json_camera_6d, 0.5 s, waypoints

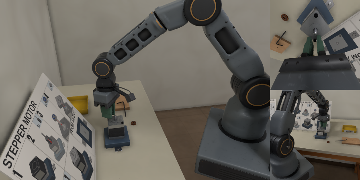R -97 84 814, 1 89 47, -37 44 -82, 14. Base. Camera 560, -1 -88 -47
{"arm": {"position": [-0.097, 0.084, 0.814], "rotation": [0.928, 0.163, -0.336, -0.373, 0.436, -0.819], "gripper": 0.014}, "base": [0.000, 0.000, 0.000]}

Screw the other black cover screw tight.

{"arm": {"position": [-0.097, 0.086, 0.814], "rotation": [0.910, 0.187, -0.371, -0.415, 0.427, -0.803], "gripper": 0.000}, "base": [0.000, 0.000, -0.001]}
